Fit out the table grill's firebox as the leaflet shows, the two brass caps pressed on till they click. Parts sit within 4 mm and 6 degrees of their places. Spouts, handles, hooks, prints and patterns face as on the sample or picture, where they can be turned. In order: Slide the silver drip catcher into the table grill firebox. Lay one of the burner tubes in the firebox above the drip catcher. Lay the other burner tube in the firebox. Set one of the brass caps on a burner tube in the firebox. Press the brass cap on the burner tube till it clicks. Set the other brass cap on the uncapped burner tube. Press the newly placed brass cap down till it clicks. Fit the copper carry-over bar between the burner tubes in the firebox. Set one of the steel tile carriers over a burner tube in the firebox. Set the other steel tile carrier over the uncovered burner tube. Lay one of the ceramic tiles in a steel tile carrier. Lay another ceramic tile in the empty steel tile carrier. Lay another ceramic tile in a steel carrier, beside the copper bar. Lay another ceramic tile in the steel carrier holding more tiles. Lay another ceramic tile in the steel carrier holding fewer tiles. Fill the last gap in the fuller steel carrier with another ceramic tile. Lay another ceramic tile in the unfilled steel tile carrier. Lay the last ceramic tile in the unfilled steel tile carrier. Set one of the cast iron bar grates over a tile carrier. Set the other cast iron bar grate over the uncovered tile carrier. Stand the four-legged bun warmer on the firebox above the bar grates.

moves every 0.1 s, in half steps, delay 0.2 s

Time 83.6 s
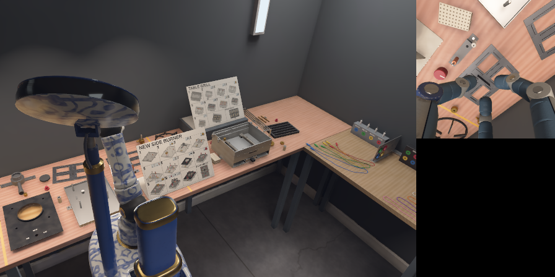C534 R401750593497600505428494569028t500478647i519511646m481511647e419670512

hold
hold
hold
R480504489500498500500
R459508478500496500500
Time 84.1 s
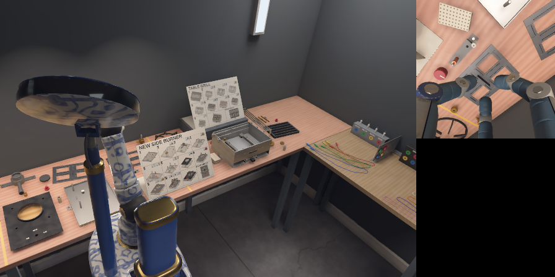C534 R401750593496600505428494569028t500478647i519511646m481511647e418670512

R434512463500494500500
R418516455500494500500
R409518450500494500500
R405520449498492499500
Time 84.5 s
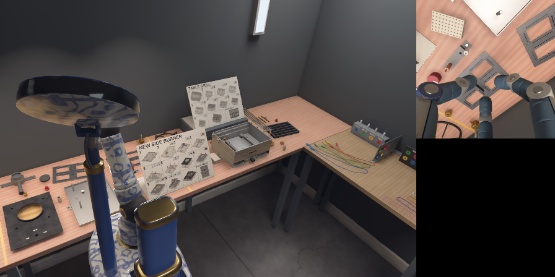C534 R393752589496600504426494567028t500478647i519511646m481511647e417670509

R404520446498492499500
R402520448500492500500
R402520446499492502500
R406518447499492502500
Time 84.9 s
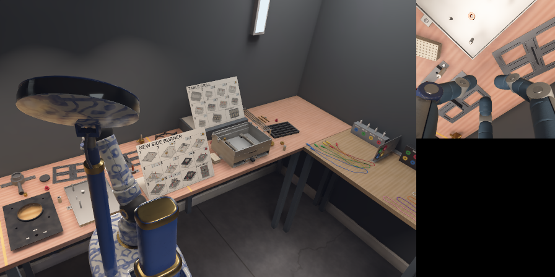C534 R373756578497600504423496564028t500478647i519511646m481511647e410671506

R405518449499492502500e455522485
R403520448500492500500
R403520448500492500500
R403520448499492502500
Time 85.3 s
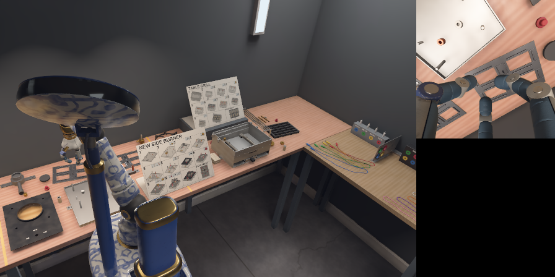C534 R351761566497600503419495559028t500478647i519511646m481511647e402675502

R404520446499492502500
R404520446499492502500
R403520448499492502500
R405520449500492500500
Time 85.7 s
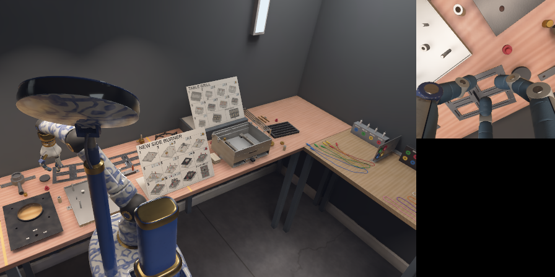C534 R330765555497600503416496554028t500478647i519511646m481511647e391682500

R409518450500492500500
R416516455499492502500
R436514466499494502500
R455510476
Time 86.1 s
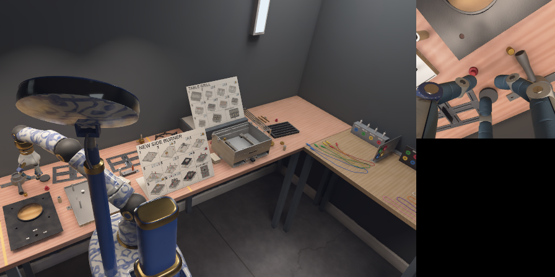C534 R309769543498600502413497549028t500478647i519511646m481511647e379694499

R479504489499498502500
hold
hold
hold
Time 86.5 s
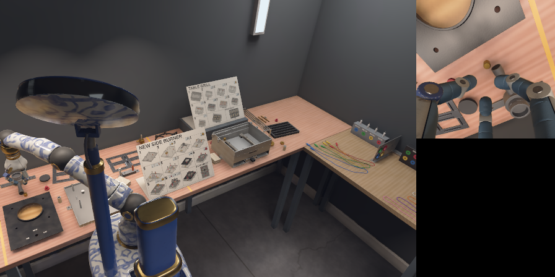C534 R299772538497600502411497546028t500478647i519511646m481511647e373704499

hold
R498514499501500503500
R497534501503500505500
R497552501504500508500
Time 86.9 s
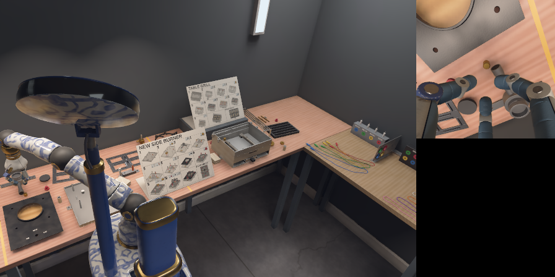C534 R299772538496600502411496546028t500478647i519511646m481511647e374704499

R496562501505500510500
R496562499503500510500
R499556497503500505500
R500542500
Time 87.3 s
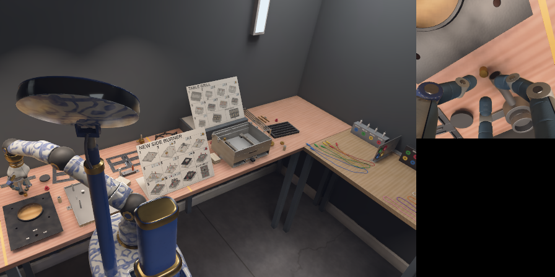C534 R298784538491599505412490546028t500478647i519511646m481511647e374702498

R500530500e492510493
R500516500
hold
hold
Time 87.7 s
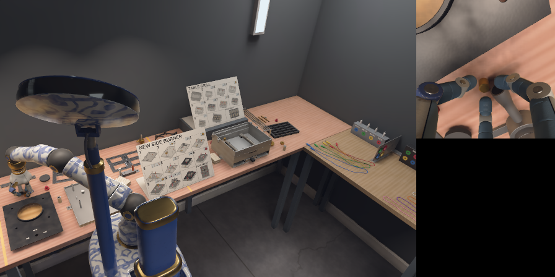C534 R298792538490599505412488546028t500478647i519511646m481511647e372704497

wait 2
Rt500503500i498499500m503498500
Rt500505500i496498500m505497500
Rt500505500m505497500
Rt500505500i496498500m505497500
Rt500505500i496498500m505497500
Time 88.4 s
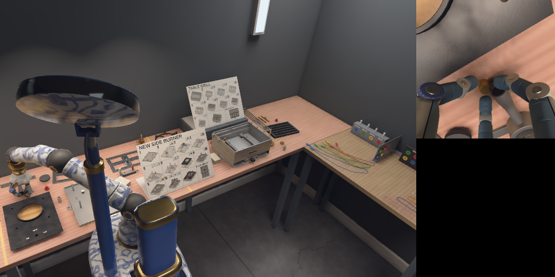C534 R298793538489599505412488546024t500480647i518510646m483510647e372704497

Rt500505500i496498500m505497499
Rt500500499i496498500m501499499
Rt500502499i499500500m502498499
Rt500507497i494497497m508495496
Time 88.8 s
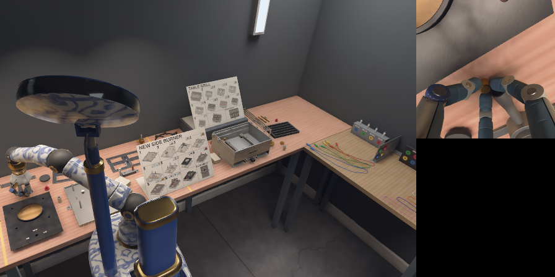C534 R298793538489599505412488546014t500486647i513508647m488507648e372704497

Rt500512495i489494493m514492492
Ri489493493
hold
R500496500
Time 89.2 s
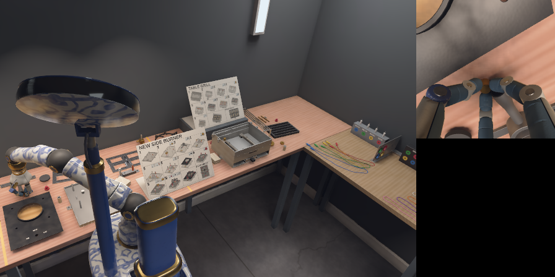C534 R298793538489599505412488546011t500487647i512507646m489507647e372704497

R500478500m512492493
R502454501
R502426501
R504406501
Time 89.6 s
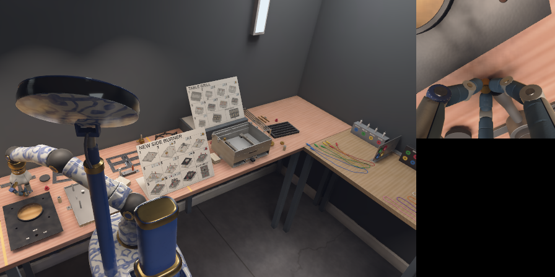C534 R298791538489599505412488546011t500487647i512507646m489507647e372704497

R518400508500502500500i489493494m513492493
R536402519t500511495i487492493m515491492
R559422531500504500500t500513493i486491491m516490490
R579446541500508500500i485491491m516490490
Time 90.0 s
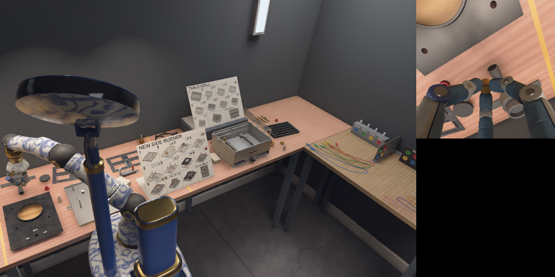C534 R299772539489599506412488546010t500487647i512507646m489507647e377696496

R591466548500508500500
R599480550499508497500
R599488550499508497500
R597488550501508498500e548466501
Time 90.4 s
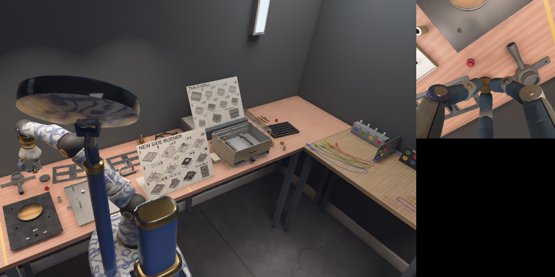C534 R315759547488599506414487550010t500487646i512507646m490507647e388683497

R597488550501508498500e544470502
R597488550499508497500e544472507
R599488550499510497500t500511495i487492493m514491492e544476508
R599488550500510500500t500510496i489493494m512492493
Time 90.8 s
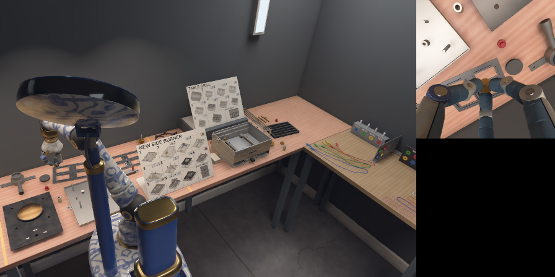C534 R337757558489599507418487555010t500487646i512507646m490507647e400674498

R597488550500508500500t500511494i487492492m514491491
R597488550499508497500t500510495i489493494m512492493
R597488550499508497500m511492493
R597486552501508498500m512492493
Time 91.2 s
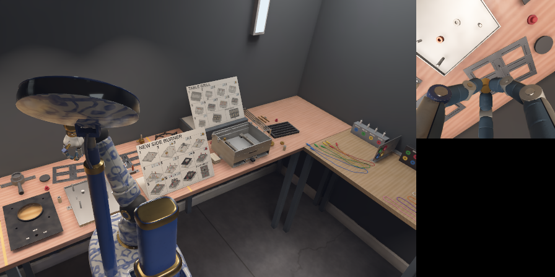C534 R358754569489599507422487561010t500487647i512507646m490507647e410669500

R599488550501510498500m511492493
R597488550500510500500
R591488548500508500500
R585490543501506498500
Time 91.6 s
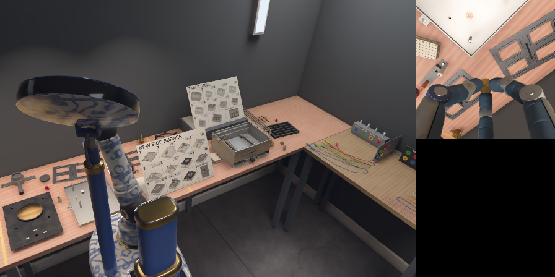C534 R377752579490599507425488565010t500487647i512507646m490506647e417667503

R564492534501506498500
R545494524
R521496511
R507498504
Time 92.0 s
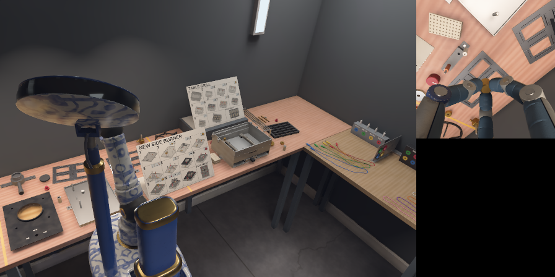C534 R398749589491599508429488569010t500487647i512507646m489506647e422667507

R500500500
R500500500500502500500
hold
hold
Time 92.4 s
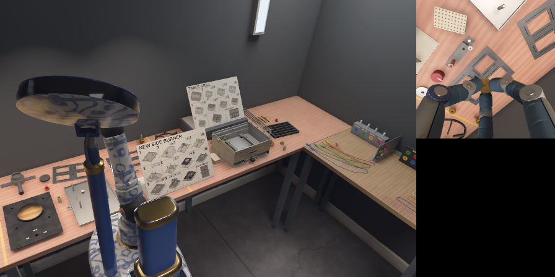C534 R401749591491599508429488570010t500487647i512507646m489506647e422667508

hold
B500497500
B500490500
B500483500
R502500501 B500477500
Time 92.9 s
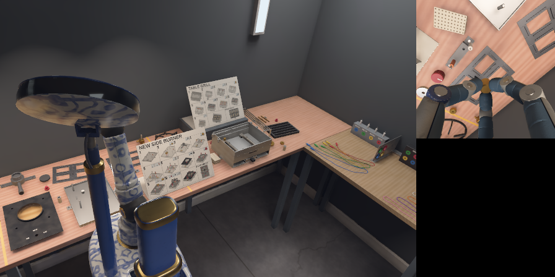C534 R401749591491599508430488570010t500487647i512507646m489506647e422667508

B500471500
B500465500
B500459500
B500454500
